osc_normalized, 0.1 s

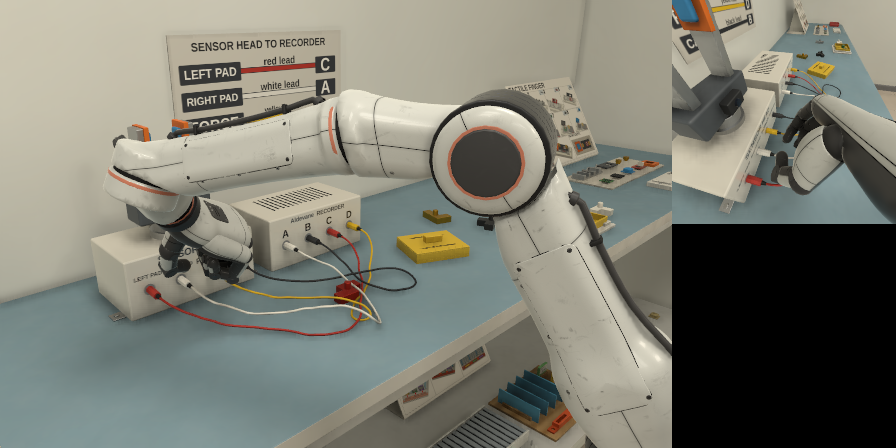R 748 -61 89, 53 -10 -84, -32 -95 -8, 8, tips 24 45 155, 25 87 157, 9 62 105, -14 57 94, -30 55 84. Base. Camera 81 531 488, 51 -79 -35, -84 -54 -1

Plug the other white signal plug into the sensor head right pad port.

[-0.096, 0.025, 0.087, 0.000, 0.000, 0.000, 0.61, -0.009, -0.029, 0.017, -0.007, 0.029, 0.019, 0.000, 0.000, 0.000, 0.000, 0.000, 0.000, 0.000, 0.000, 0.000, 0.000, 0.000, 0.000]
